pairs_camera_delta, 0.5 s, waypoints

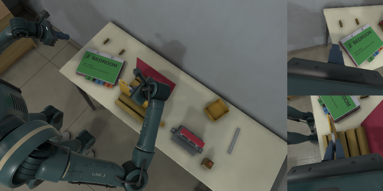R -45 -21 859, -47 -3 88, 60 -74 30, 7. L -374 -284 957, 58 -6 81, 46 84 -27, 0. Base. Camera 1755, 6 -33 -94

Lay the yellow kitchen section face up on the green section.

R: position x=-6 y=-19 z=-35 grip=-7 | L: position x=+0 y=+0 z=+0 grip=+1 | base forward=+0 left=+0 turn_left=+0.0
